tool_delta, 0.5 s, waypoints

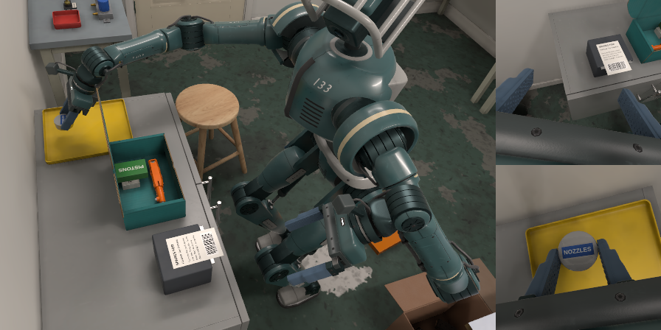R -421 831 838, -52 84 -18, -32 1 95, 48. L 154 649 364, -77 64 -6, 5 15 99, 110. Base. Camera 906, 8 76 65, 99 -11 0

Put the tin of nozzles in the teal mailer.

R455510432500500500498 B500500500
